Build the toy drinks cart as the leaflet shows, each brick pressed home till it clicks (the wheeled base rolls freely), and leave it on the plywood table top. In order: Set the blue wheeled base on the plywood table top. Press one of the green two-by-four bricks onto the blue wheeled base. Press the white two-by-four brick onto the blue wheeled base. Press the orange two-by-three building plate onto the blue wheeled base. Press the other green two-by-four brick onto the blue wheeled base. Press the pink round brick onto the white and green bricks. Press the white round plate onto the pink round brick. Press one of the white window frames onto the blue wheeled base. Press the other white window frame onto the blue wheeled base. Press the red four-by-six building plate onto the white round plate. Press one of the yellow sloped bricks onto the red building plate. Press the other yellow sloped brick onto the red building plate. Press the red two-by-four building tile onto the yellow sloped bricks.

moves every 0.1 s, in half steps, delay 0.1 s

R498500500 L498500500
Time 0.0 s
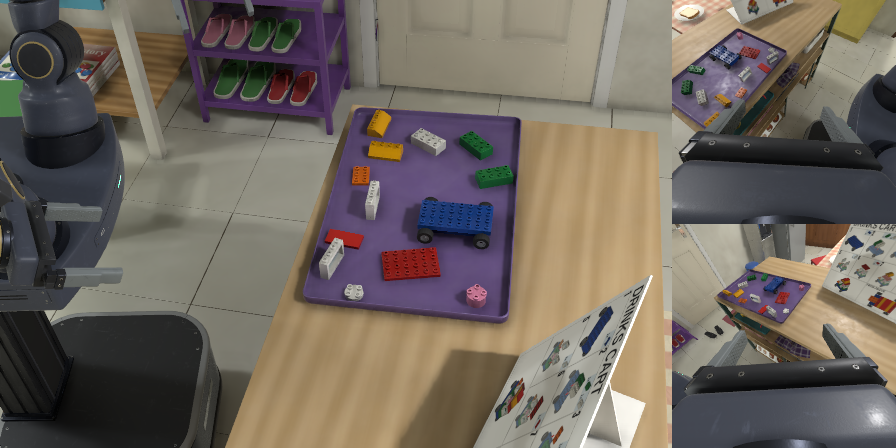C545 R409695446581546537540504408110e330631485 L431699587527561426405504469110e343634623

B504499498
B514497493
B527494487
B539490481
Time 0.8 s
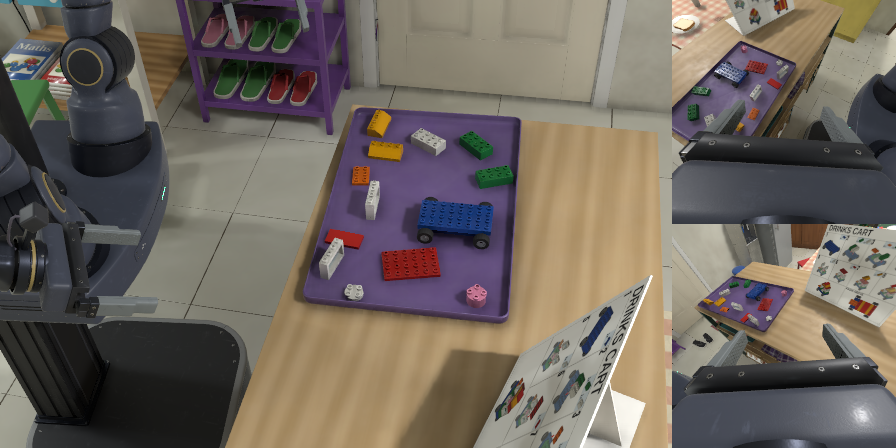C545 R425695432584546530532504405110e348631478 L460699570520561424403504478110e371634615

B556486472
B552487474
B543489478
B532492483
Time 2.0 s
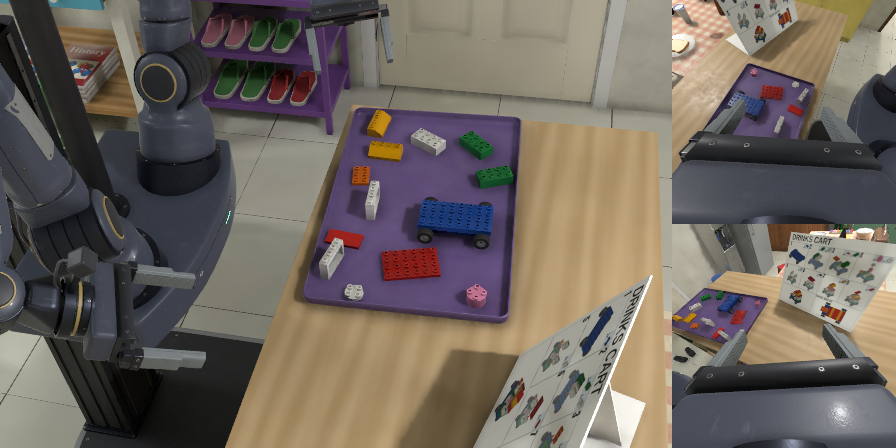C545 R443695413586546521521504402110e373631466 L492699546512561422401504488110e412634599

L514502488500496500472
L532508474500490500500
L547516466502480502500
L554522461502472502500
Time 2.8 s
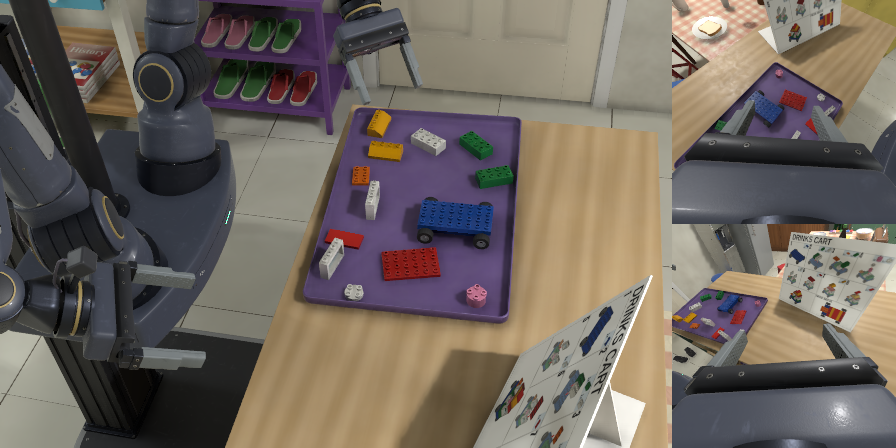C545 R443695413586546521521504402110e373631466 L509707534532564430408503460082e422634596

L548544470502464502500
L546544470502464502500
L544548472502462502500
L540552475502464502500
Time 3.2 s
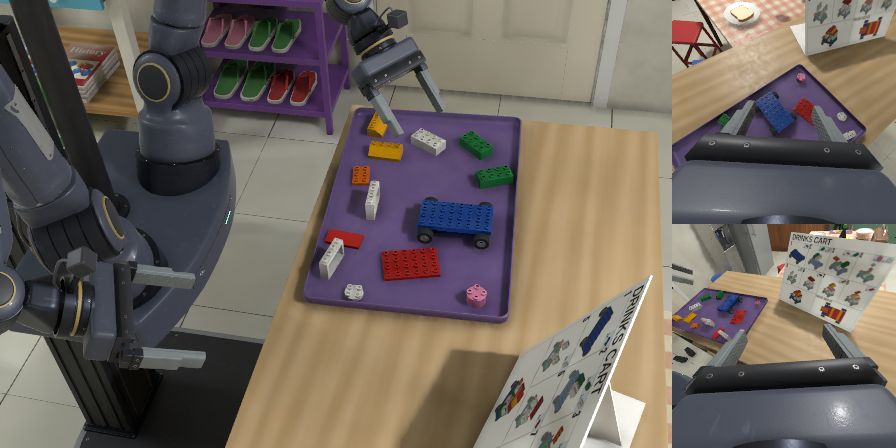C545 R443695413586546521521504402110e373631466 L519717527548566442422502437082e431635590

L537554478502464502500
L535556478501464504500
L531560481501464504500
L528564485500464502500
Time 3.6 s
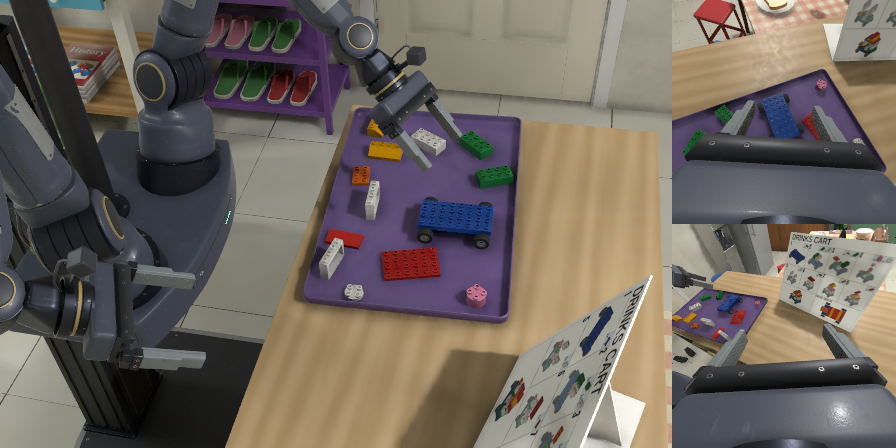C545 R443695413586546521521504402110e373631466 L528730521560568458442501419082e442637580

L523564490500464502500
L519566493501464504500
L515568493501466504500
L510568496500470502500
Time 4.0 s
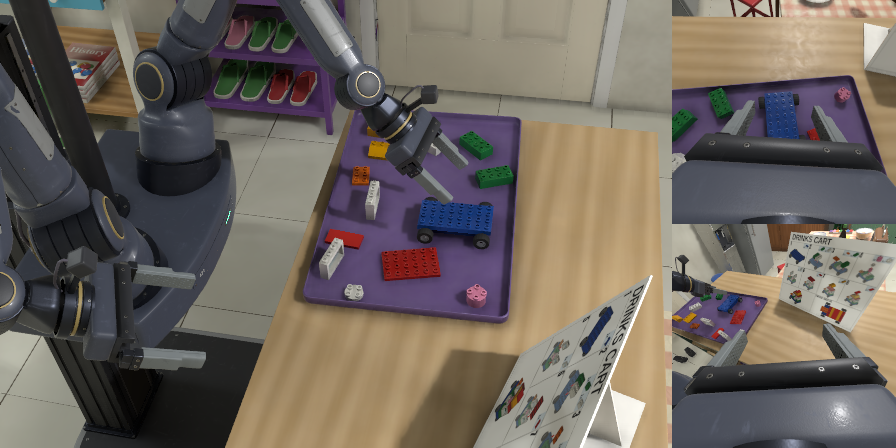C545 R443695413586546521521504402110e373631466 L533744519567570475466500406082e454642567

L504558499500478500500e540534461
L500546502500486500500
L500522500
L498506502
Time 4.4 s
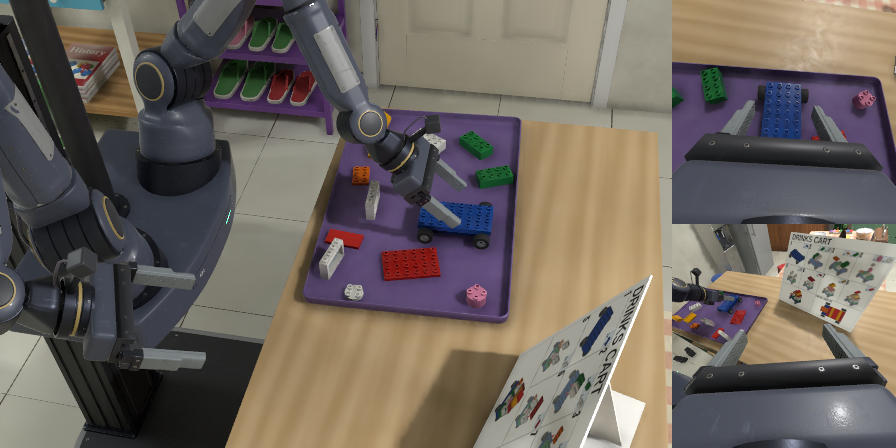C545 R443695412586546521521504402110e373630466 L534756518569571486480500402082e463649559

hold
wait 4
L498496502
hold
hold
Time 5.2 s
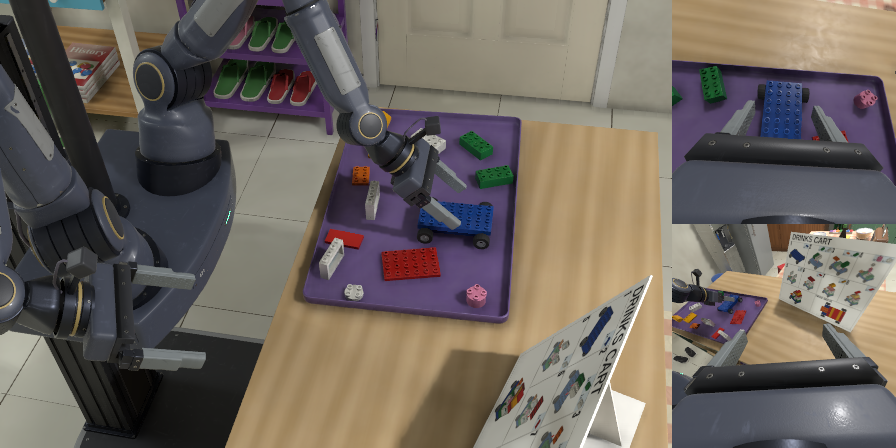C545 R443695412586546521521504402110e373630466 L534756519569571485479500402082e463650559

hold
L500516502
L500532502500498500500
L500536502
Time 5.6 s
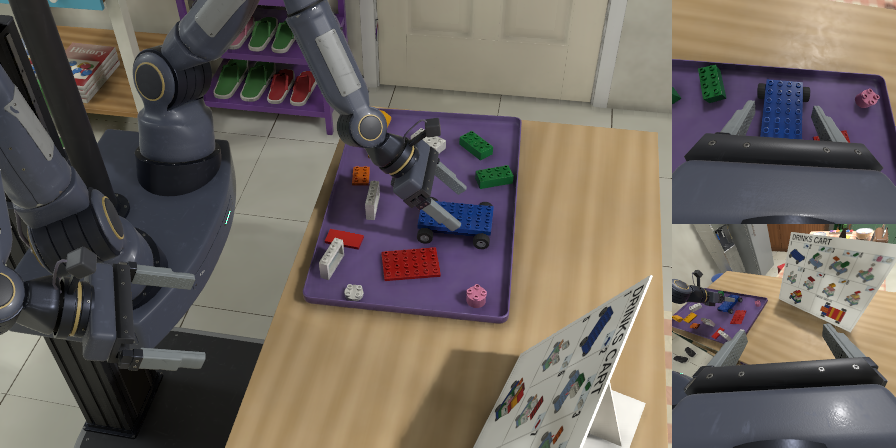C545 R443695412586546521521504402110e373630466 L534759519569571486480500402082e464651559

L498528500
L498516500
hold
L498498502
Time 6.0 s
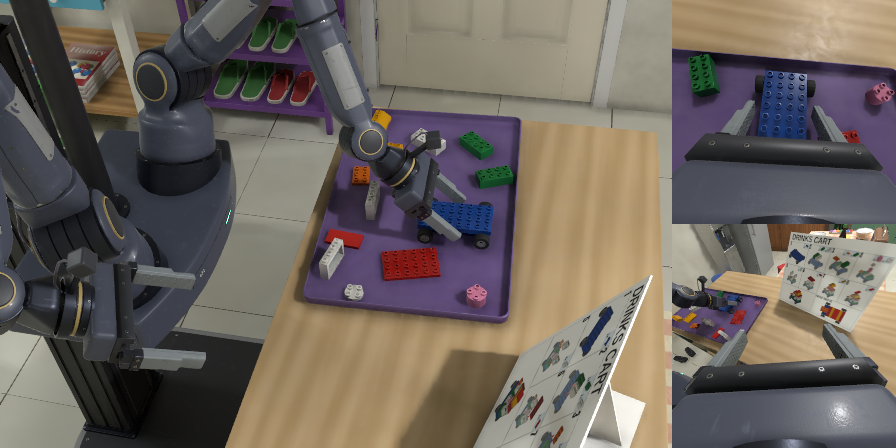C545 R443695413586546521521504402110e373630466 L534764519569571486480500402082e469655558

L498498502500500500460
L498498502500500500460
L498498500500500500460
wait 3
L498498502500500500460
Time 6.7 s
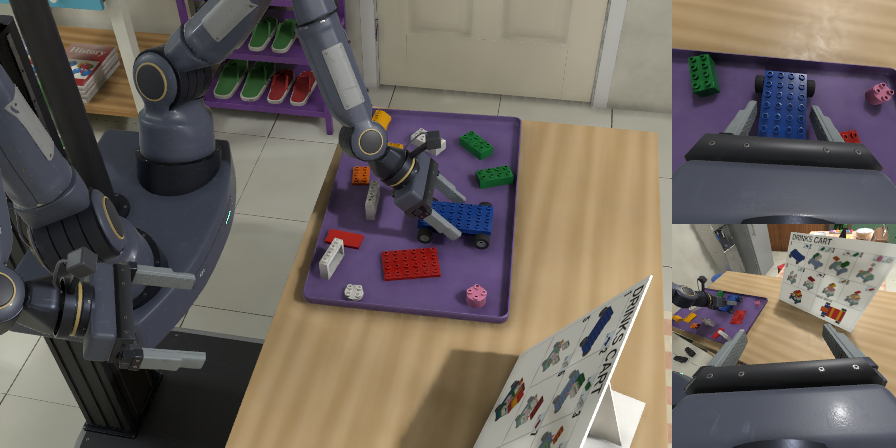C545 R443695412586546521521504402110e373630466 L534764519569571486480500402069e469655558

L498500502500500500460
R501500504 L498496500500500500490
R515502508500496500500 L496478499500500500490
R535506513498490500500 L490460489500502500490
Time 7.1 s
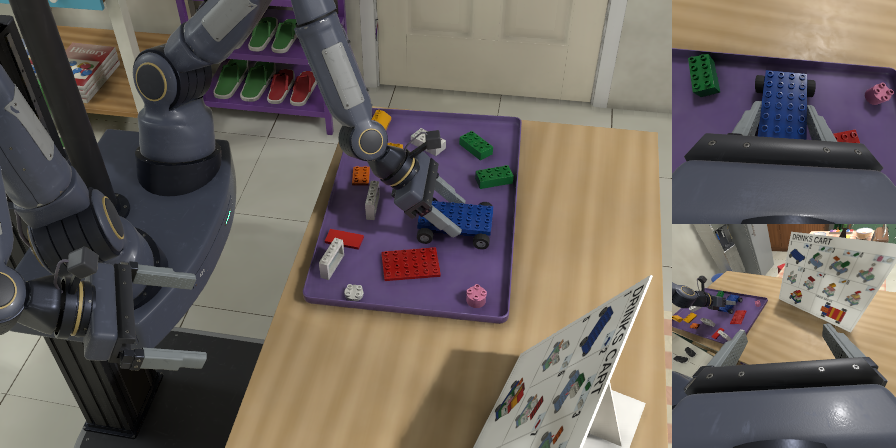C545 R443696413586546521522504403110e373630466 L534763518569571486480500402063e469655558

R547516516498482502500 L471458460500504500500
R557526523498474502500 L452462431500506500500
R559534523496468503500 L441472413500506500500
R555536523496466503500 L438482409500508500500e467490445
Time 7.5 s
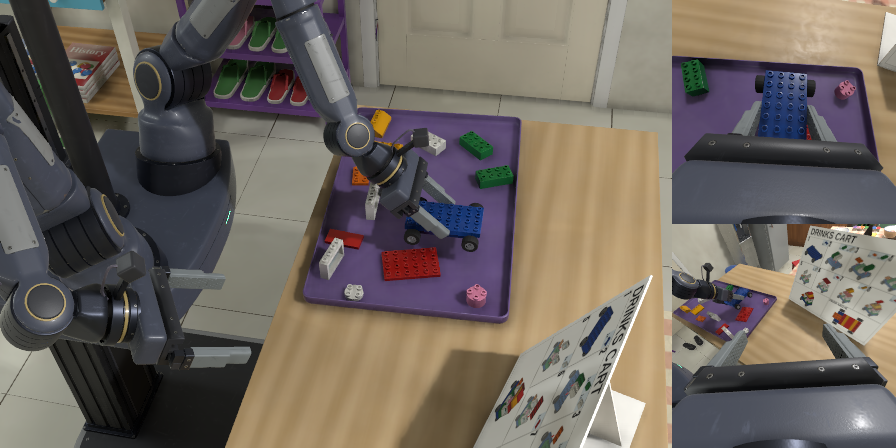C545 R455700417581548534537504407110e374631457 L527755508569571484477500403063e461649554

R550540522497466505500 L436490409500510500500e470496444
R548546522494466503500 L434492408500510500500
R544552521494468503500 L436494407500508500500
R538554520496468503500 L436498409500508500500
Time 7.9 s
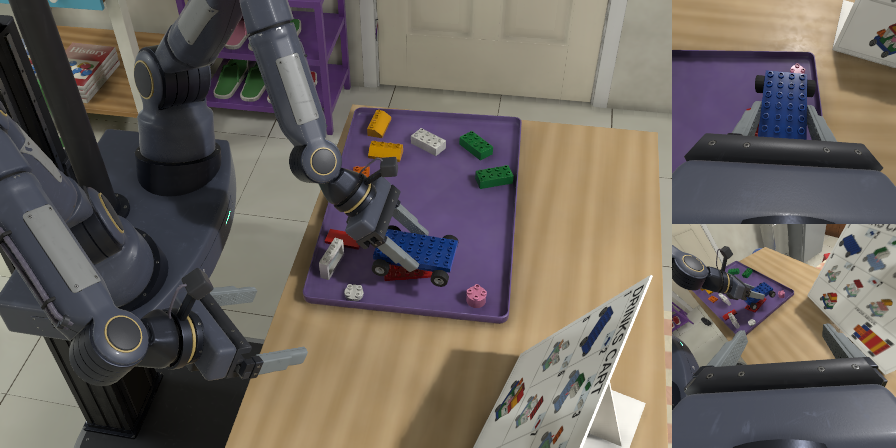C545 R466710421568551552560502420110e382635441 L513753487567571480471500404063e454648543

R534558519496466503500 L434500408498510498500
R529560515494466501500 L436502409498510498500
R525564516494466501500 L434506410500510500500
R518566513494468501500 L435512412500508500500
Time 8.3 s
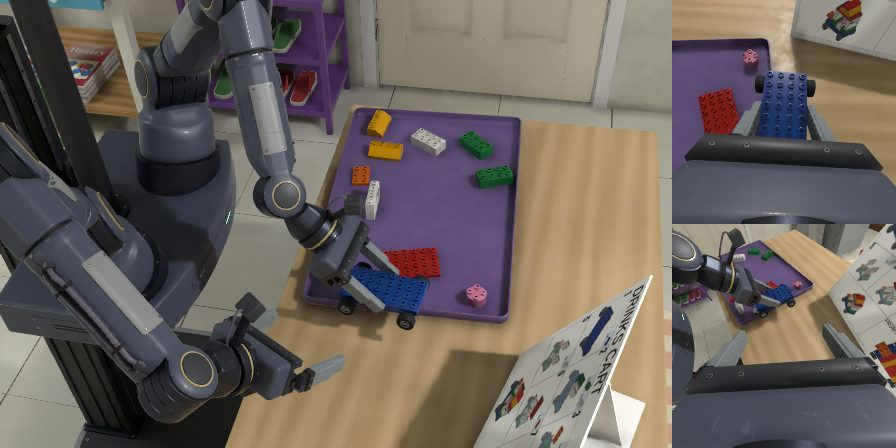C545 R474724424552554566578501438110e393643426 L499754467566571475464500407063e450650531

R512566510494470501500 L445520424498506500500
R508566509496472501500 L456530440498506500500
R503556508496480501500 L474536466
R499542504498488500500 L490534489
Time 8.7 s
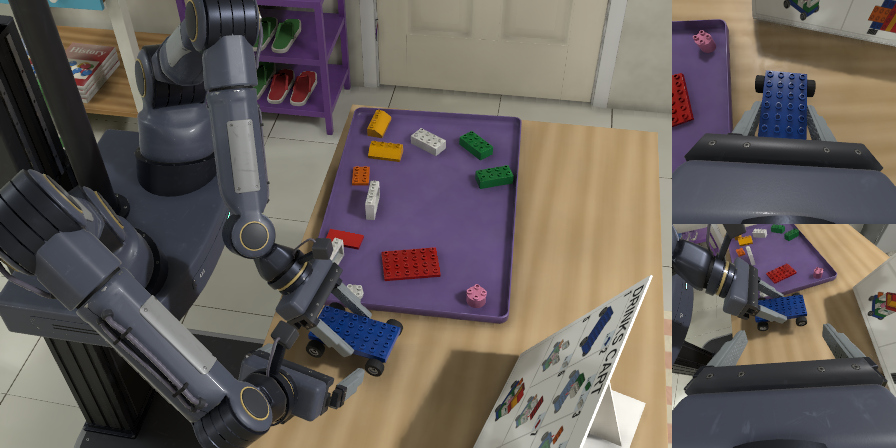C545 R477739426535557575590500457110e404653415 L488760451565571472460500408063e446657519

R498520502 L498524502
R498506502 L499518504e496512487
hold
hold
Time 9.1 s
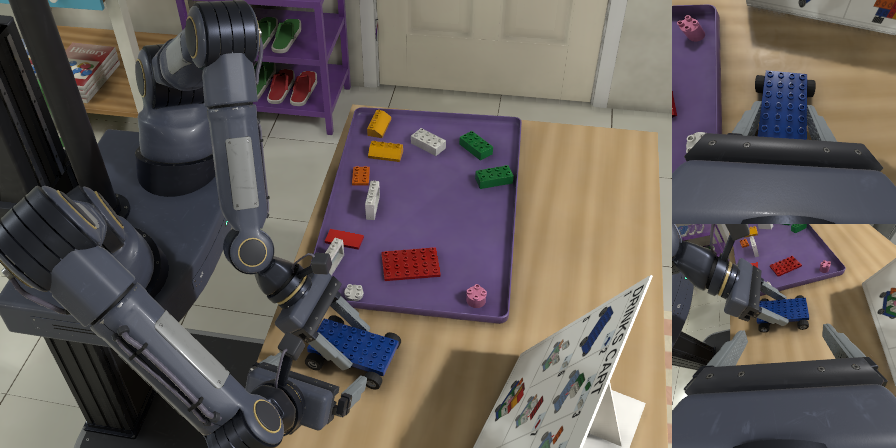C545 R476743426533557575592500460110e408657413 L488765451565571471460500408063e445661515

L498500502500500500500
hold
hold
hold
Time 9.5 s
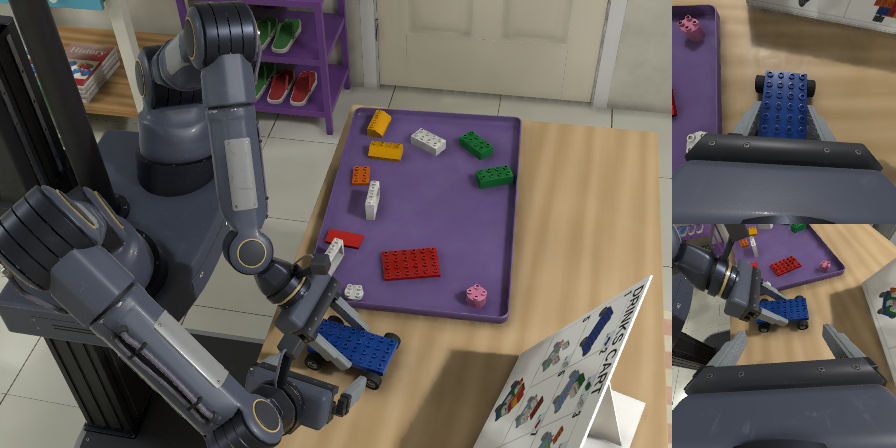C545 R476743426533557575592500460110e407657413 L488765451565571472460500408063e445661515

hold
R499496504
hold
hold
hold
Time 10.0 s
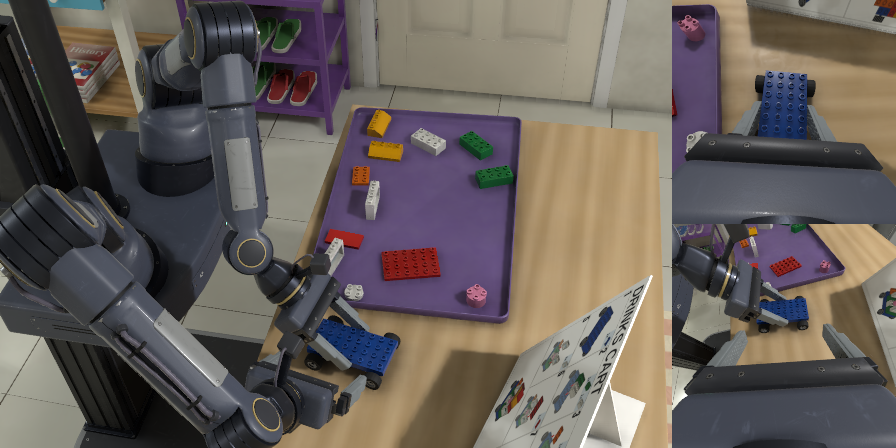C545 R476742426533557575592500460110e407656413 L488765451565571472460500408063e445661515

hold
hold
hold
hold
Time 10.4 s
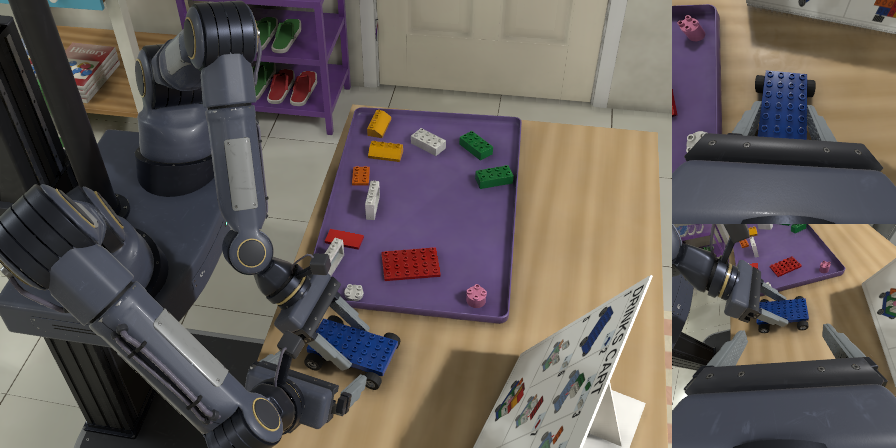C545 R476743426533557575592500460110e407656413 L488765451565571472460500408063e445661515

hold
L500500502500500500517
hold
hold
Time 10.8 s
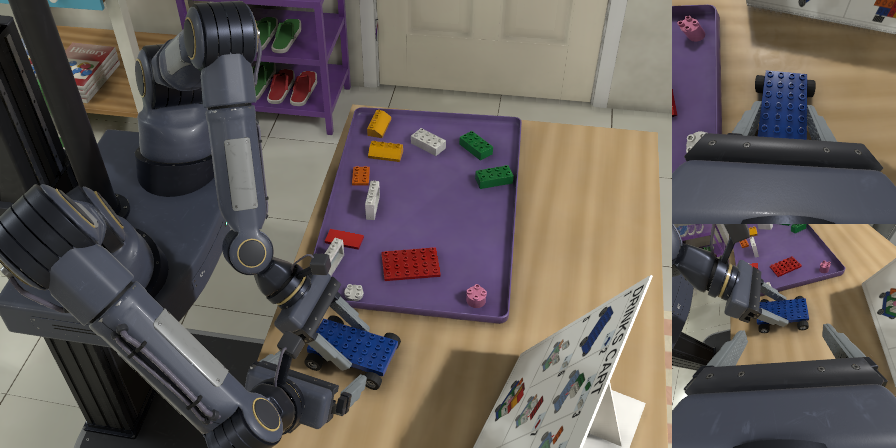C545 R476743426533557575592500460110e407656413 L488765451565571472460500408063e445661515

hold
hold
hold
L498492502
L498474502
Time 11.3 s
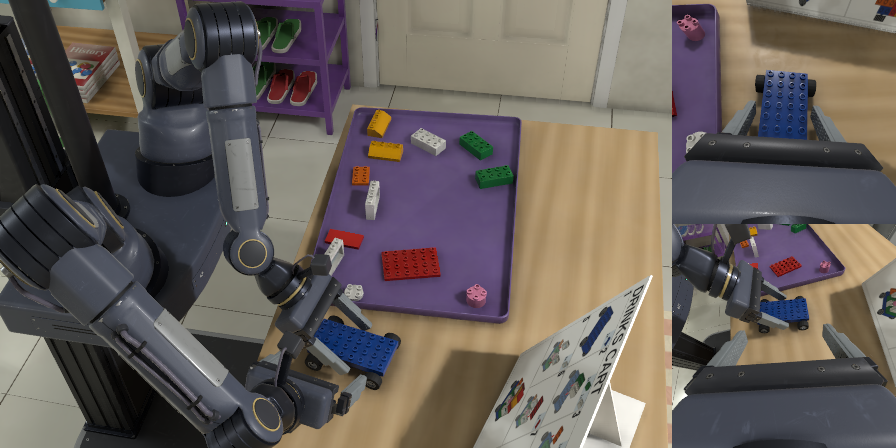C545 R476743426533557575592500460110e407656413 L488765451565571472460500408080e445661515

L501456508500500500470
L514444526500498500500
L533444549500494498500
R498498502 L549460573497490496500
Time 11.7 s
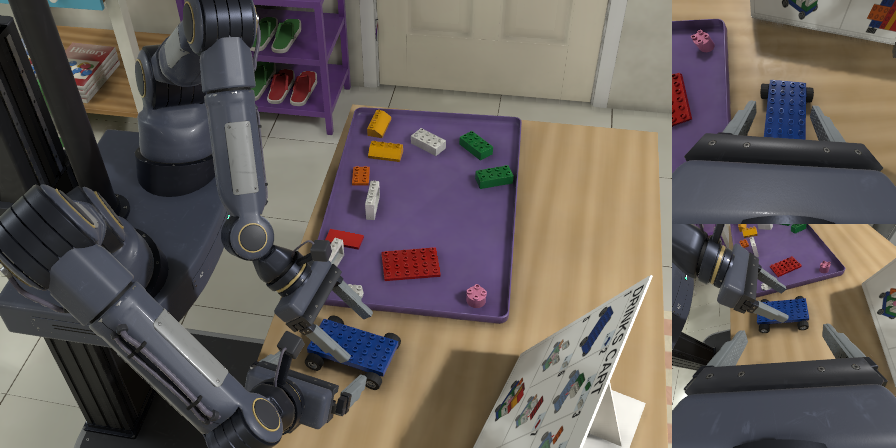C545 R476742426533557575592500460110e407656413 L489757453565571472460500408071e445656520

L559478589497486494500
L562488593499484494500
L562490593499482494500
L562492593499482494500
